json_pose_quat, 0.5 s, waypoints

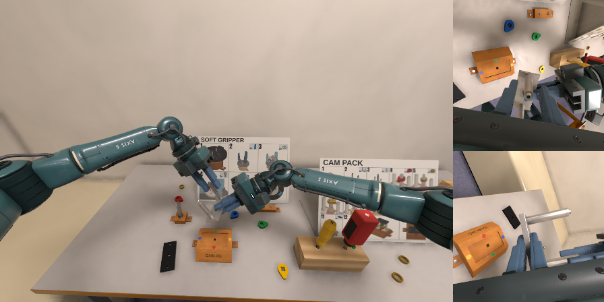R 448 39 198, -19 84 -51, 14 54 83, 8. L 497 69 242, -14 -53 -83, -24 -80 55, 36. Base. Head 3 31. Camera 119 4 594, 86 4 -51, 5 -100 0
{"right": {"position": [0.448, 0.039, 0.198], "rotation": [0.119, -0.013, -0.868, -0.482], "gripper": 0.008}, "left": {"position": [0.497, 0.069, 0.242], "rotation": [0.286, 0.948, -0.137, -0.030], "gripper": 0.036}, "base": [0.000, 0.000, 0.000], "head": [0.046, 0.537]}

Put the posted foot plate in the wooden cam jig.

{"right": {"gripper": 0.002}, "left": {"position": [0.495, 0.062, 0.233], "rotation": [0.286, 0.948, -0.137, -0.029]}}
